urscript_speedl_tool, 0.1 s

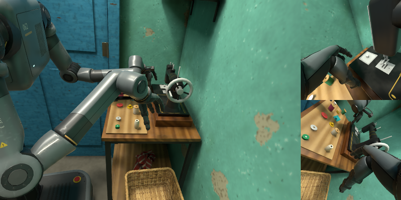R 46 414 567, 34 94 -8, 26 -1 97, 96, tips 17 -13 122, 29 106 123, 6 107 125, -18 107 121. L 56 458 1009, 33 94 10, -27 19 -94, 56, tips 17 2 123, 28 -98 125, 6 -44 75, -13 -40 66. Base. Camera 548, 5 50 86, 100 -10 0

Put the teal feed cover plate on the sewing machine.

speedl(in_tool([0.000, 0.000, 0.000, 0.00, 0.00, 0.00]), a=5) # right
rq_move(0) # right
set_thumb([0.000, 0.000, 0.000]) # right
set_index([0.000, 0.000, 0.000]) # right
set_middle([0.000, 0.000, 0.000]) # right
set_ring([0.000, 0.000, 0.000]) # right
speedl(in_tool([0.000, 0.000, 0.000, 0.00, 0.00, 0.00]), a=5) # left
rq_move(68) # left
set_thumb([0.000, 0.000, 0.000]) # left
set_index([0.000, 0.000, 0.000]) # left
set_middle([0.000, 0.000, 0.000]) # left
set_ring([0.000, 0.000, 0.000]) # left
set_base([0.000, 0.000, 0.00])
